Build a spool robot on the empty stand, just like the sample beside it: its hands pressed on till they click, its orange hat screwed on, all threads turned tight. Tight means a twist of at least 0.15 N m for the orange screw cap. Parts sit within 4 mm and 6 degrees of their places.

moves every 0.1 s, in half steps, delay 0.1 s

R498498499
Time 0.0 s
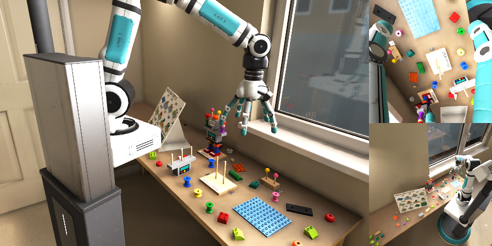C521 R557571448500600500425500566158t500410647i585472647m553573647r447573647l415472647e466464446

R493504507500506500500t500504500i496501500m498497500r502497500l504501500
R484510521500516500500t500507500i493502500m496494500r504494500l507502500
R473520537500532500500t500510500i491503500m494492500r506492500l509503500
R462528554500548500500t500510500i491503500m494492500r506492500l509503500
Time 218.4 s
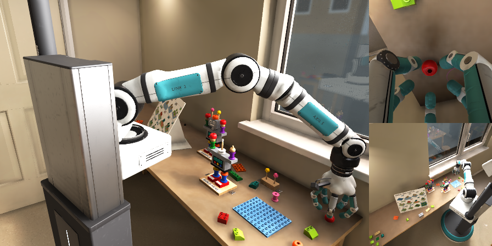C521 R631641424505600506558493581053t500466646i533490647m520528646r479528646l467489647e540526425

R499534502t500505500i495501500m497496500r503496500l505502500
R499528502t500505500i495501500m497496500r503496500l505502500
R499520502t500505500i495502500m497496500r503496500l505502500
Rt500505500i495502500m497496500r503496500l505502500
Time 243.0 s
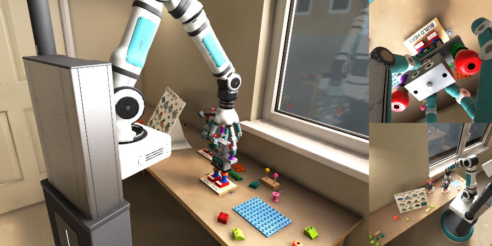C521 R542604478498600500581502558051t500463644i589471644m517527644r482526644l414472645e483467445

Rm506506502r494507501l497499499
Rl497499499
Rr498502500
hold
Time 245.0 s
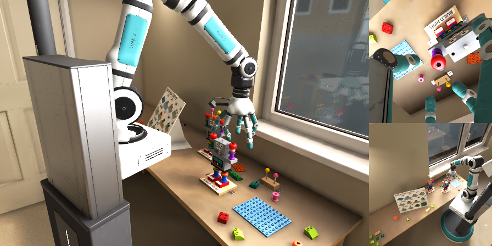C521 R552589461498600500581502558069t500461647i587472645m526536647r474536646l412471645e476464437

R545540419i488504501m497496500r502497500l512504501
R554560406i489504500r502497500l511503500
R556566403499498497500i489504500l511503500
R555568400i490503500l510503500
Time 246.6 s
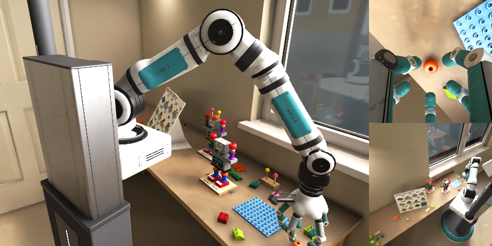C521 R590638394500600501580500560048t500467645i537488645m518526645r481525644l462488645e525499411

Rt500494501i501500501m505506502r496506502l500500501
Rt500498501i500500501
hold
R498496503
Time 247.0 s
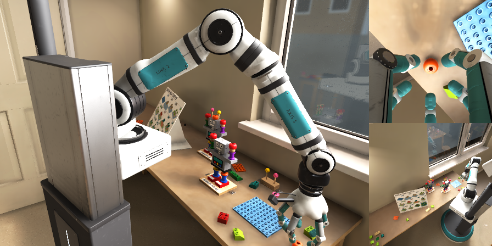C521 R590638394500600500580500559060t500462646i537488646m522530646r478530646l463488646e525499411

hold
hold
hold
R500506500t500504500i497501500m498498500r502498500l503501500
R500516500t500505500i496501500m497497500r502497500l504501500
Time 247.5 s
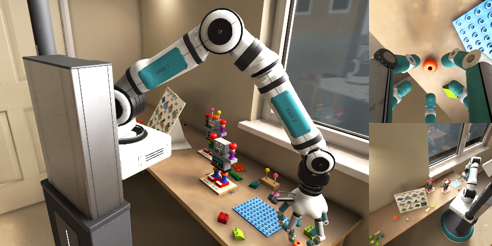C521 R590638394500600500580500559060t500462647i537488646m523531646r478531646l463488646e525498411

R500522500t500505500i496501500m497496500r502497500
R500526500t500505500i496501500m497496500r502497500l504501500
R500532500t500505500i496502500m497496500r502497500l504501500
R500534500t500505500i496502500m497496500r502497500l504501500
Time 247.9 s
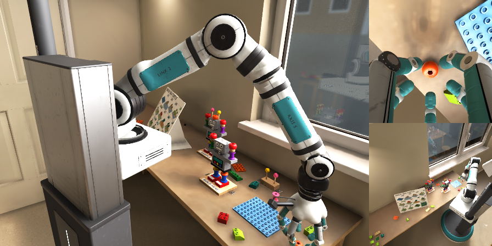C521 R590642394500600500580500559052t500467647i533489646m520528646r480528646l466489646e527502411

R497530501t500505500i496502500m497496500r502497500l504501500
R497520501t500505500i495501500m497496500r502497500l504501500
R498510499t500505500i495501500m497496500r502497500l504501500
Rt500505500i495501500m497496500r502497500l504502500
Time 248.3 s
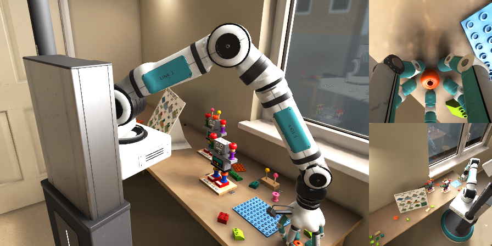C521 R590649394500600500580500559040t500474647i528491647m516523646r482524646l471490646e530506410

Rt500505500i495501500m497496500r502497500l504502500
R499500502t500505500i495502500m497496500r503497500l504502500
Rt500505500i495502500m497496500r503496500l504501500
Rt500501500i495502500m500499500l504501500
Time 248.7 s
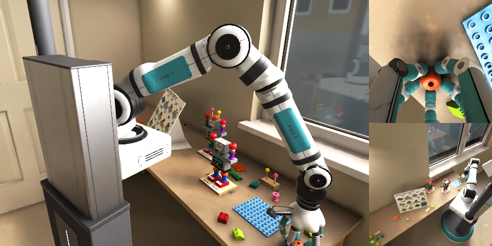C521 R590649394500600500580500559031t500479647i523492647m513519647r485521646l476492646e530507410

Rt500500499i495502500m500500499r502496500l504501500
Ri495502500r499500500l504501500
Rt500502499i498501499m499498499r501499499l501500499
Rt500512495i486505492m491487493r509488493l513504493
R498498499t500520489i474509481m483477483r517477483l526508483
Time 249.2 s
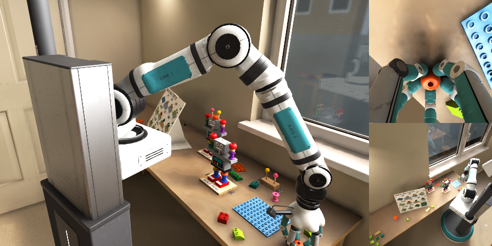C521 R590649394500600500580500560029t500480646i519494647m513519646r486520647l479493647e530506410

R497478501t500525483i466511473m479471475r521470475l534511475
R496450507
R487416523498502499500t500524484i468510475l532511476
R475396541
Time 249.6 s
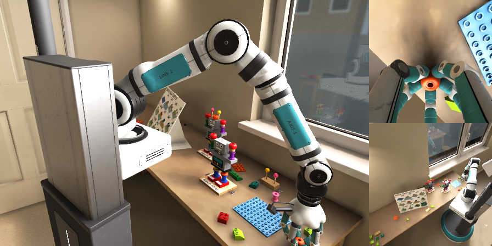C521 R590645394500600500580500559024t500483645i517495645m512516646r487518646l481494646e528503411

R462394564
R454404580
R447414590502502501500
R444424595
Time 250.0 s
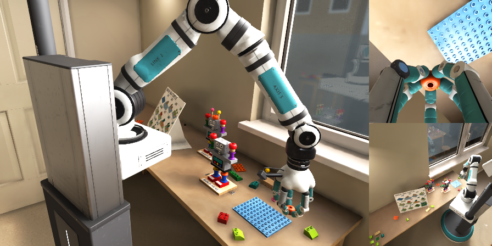C521 R583623407501600499581500559024t500483645i516495645m512516646r487518646l481494646e515485419

R442432601
R440436604501502503500
R440436604
R440438604502502501500
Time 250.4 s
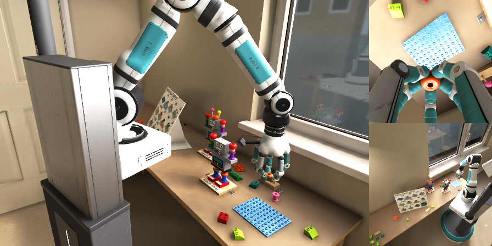C521 R571607429501600499582500557024t500483645i516495645m512516646r487518646l481494646e498473430

R440438604i469510476
R439438606
R440440607502502501500
R441444605
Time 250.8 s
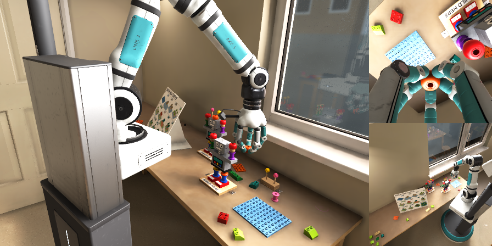C521 R558594452501600499582500557024t500483645i517495645m512516646r487518646l481494646e481465435

R443460599
R449482591
R466512561
R483532532
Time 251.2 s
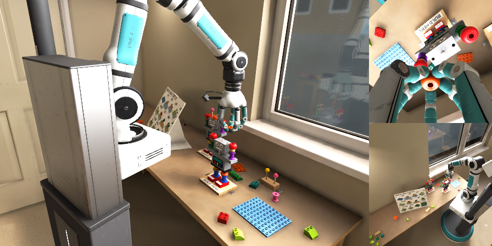C521 R545585474501600499583500556024t500483645i517495646m512516646r487518646l481494646e471463437

R495526511
hold
hold
Ri469509477r519470475l531512476
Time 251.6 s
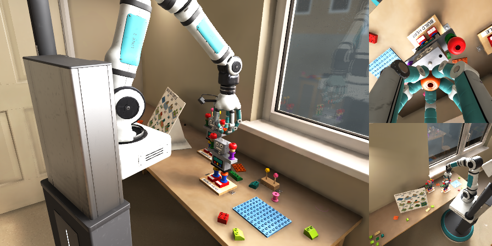C521 R543590478500600500583500556024t500483645i517495645m512516646r487518646l481494646e473464440

hold
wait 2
R502500497
hold
hold
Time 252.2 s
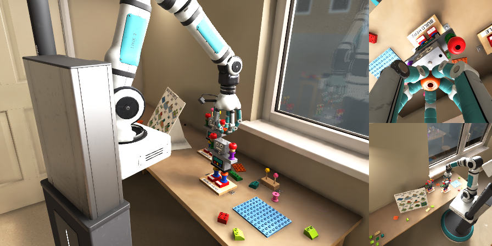C521 R543590478500600500583500556024t500483645i516495646m512516646r487518646l481494646e473464440

hold
R494504498500502500500
R487510498
R487516498
R488520499502500501500i470510478m479472475
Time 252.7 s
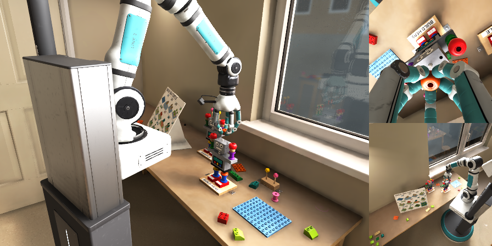C521 R543591478500600500583500555024t500483645i516495646m512516646r487518646l481494646e473464440

R491520499
R497514498
R499510497
R499510497
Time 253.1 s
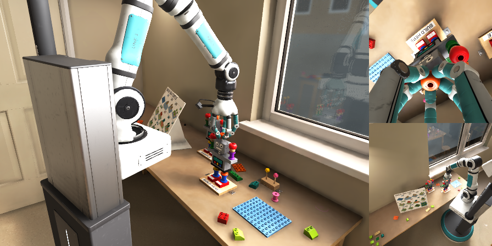C521 R540595478500600501583500555024t500483645i517495646m511516646r487518646l481494646e475464441

R500508500
R500504500
R499502497i471509479m479472474r519469474
hold
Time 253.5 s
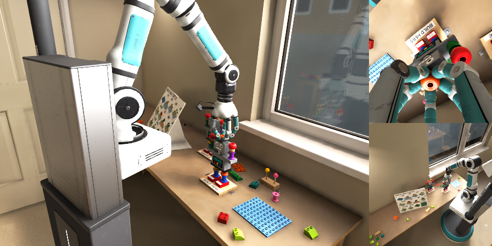C521 R541597478500600501583500555024t500483645i516495645m511516646r487518646l480494646e476465441

R498500499
hold
R498500499500504500500
R498500499500524500500
R500500500500548500500
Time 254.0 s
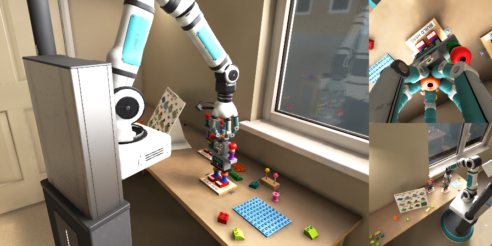C521 R541597478500600500585500552024t500483645i516495645m511516645r487518646l480494646e476465441

R500500500500574500500
R499500502501592498500
R501500503501600498500
R502500501502600501500
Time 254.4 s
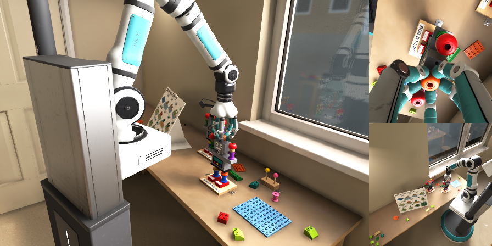C521 R541597478501600500600499496024t500483645i516495645m511516645r487518646l480494646e476465442

R502500501502600501500
R502500501500602500500
R503498499500602500500
R503498499501600498500i472509480
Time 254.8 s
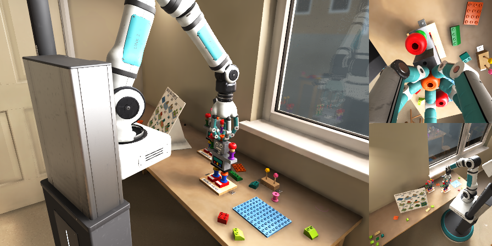C521 R541597479501600500576500435024t500483645i516495645m511516645r487518646l480494646e477465442

R501498498501600498500
R501498498500602500500
R502498497500606500500
R502498497500606500500
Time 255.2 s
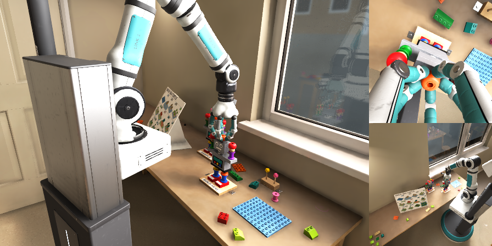C521 R542597479501600499499499400024t500483645i516495645m511516645r487518646l480494646e477465442

R501498496500602500500
R501498496500586500500
R501498496500566500500
R499498497500536500500
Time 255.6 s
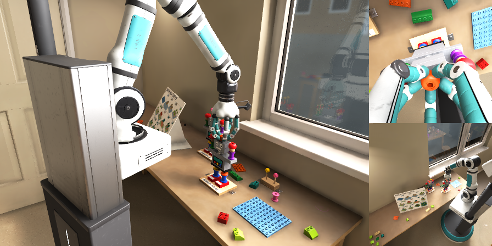C521 R542597478500600499435499424024t500483645i516495645m511516645r487518646l480494646e477465442

R501498498500512500500
hold
Rt499524484i472509481r519468473
R498498499
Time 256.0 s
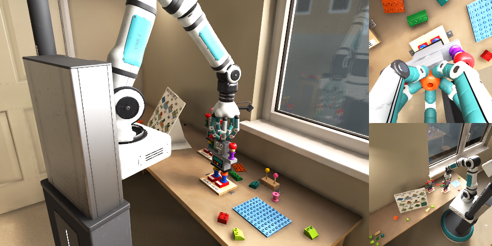C521 R542597478500600499427499431024t500483645i516495645m511516645r487518646l480494646e478465442

Rt499519489i479507487m483478482r515475482l525509484
Rt500507497i492502496m494492495r506491495l509503496
R499496497t500499500i500500499m500500501r500500501l499500500
Ri500500499m500501500r500501500
Rt500500499i500500499m500500499r500500499
Rt500500499i500500499m500500499r500500499l500500499
R498498499501496498500t500498499i502499500m501502499r499501499l498499499
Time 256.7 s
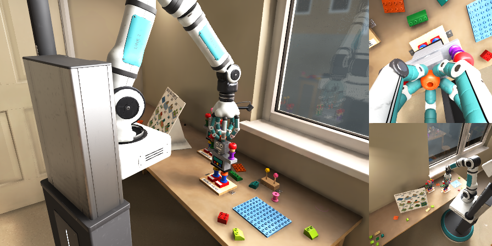C521 R542597478500600499427499431028t500481646i518494646m513518646r485520647l478493647e477465442

R498498499500478500500t500496499i503499499m502502499r498502499l497499499
R498498499500454500500t500497500i503499500m502502499
R498500499500428500500t500497500i503499500m501501500r499501500l499500500
R498500496500410500500t500498501i503499501m501501501r500500501l500500501
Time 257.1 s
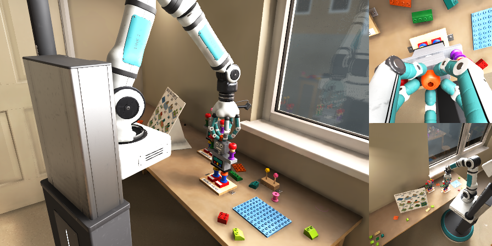C521 R542597478500600499447500415034t500477645i521493645m514520645r484522646l476492645e477465442

R498500496500402500500t500498501i503499501r501499501
R498500499502400501500t500498501l500500501
R498500499501400503500
R499500497500400500500
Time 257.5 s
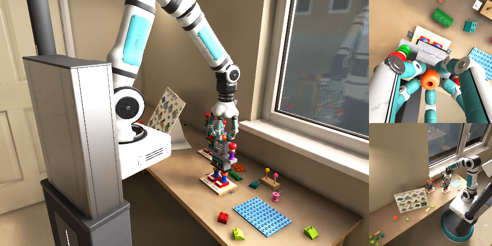C521 R542597478500600500518500402036t500475646i524492646m515521646r484521647l475492646e477465442

R498500499500400500500
R497498498500400500500
R497498498502398501500
R499498497502396501500
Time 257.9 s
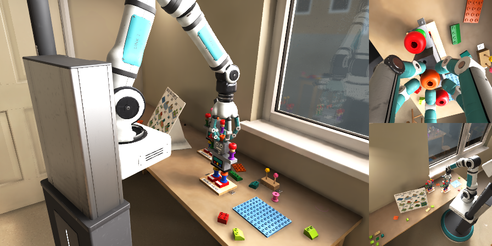C521 R542597478500600500581500441036t500474646i524492646m515521646r485521647l475492647e477465442

R499500497500394500500
R499500497500394500500
R498498499500394500500
R500498500500394500500
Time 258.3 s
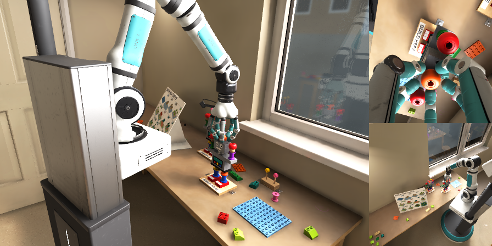C521 R541598478500600500599500517036t500474646i524492646m515521646r485521647l475492647e477465442

R500500500500394500500
R499500497500396500500
R499498497500396500500
R499498497500394500500
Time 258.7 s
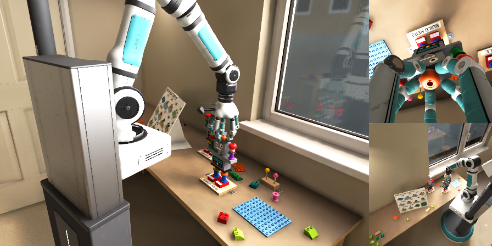C521 R541598478500600500557500582036t500474646i524492646m515521646r485521647l475492647e477465442

R500498500500394500500
R500498500500394500500
R499498497500394500500
R499500497500394500500
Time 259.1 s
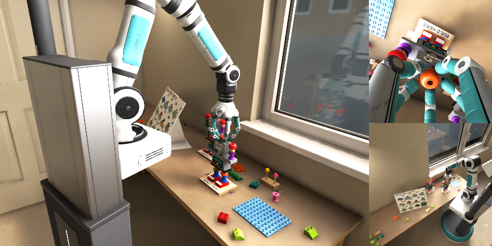C521 R542597478500600500480500598036t500474646i524492646m515521646r485521647l475492647e477465442

R499500497500396500500
R498498499500396500500
R498498499500394500500
R499498497500394500500
